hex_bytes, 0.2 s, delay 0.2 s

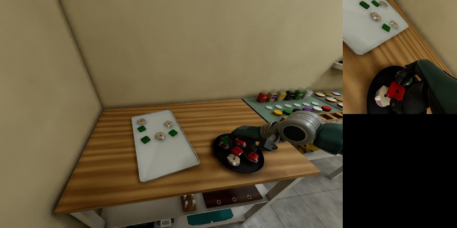R 265 425 322, 1 100 -1, -51 1 86, 33, tips 15 22 124, 23 71 125, 6 70 125, -10 42 58, -22 41 53. Base. Head -14 37. Camera 1373, 0 61 79, 100 0 0

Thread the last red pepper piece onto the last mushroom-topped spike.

7FB80B8FC800800800CE8800800800800800800800800800800800800800800800800800800800800
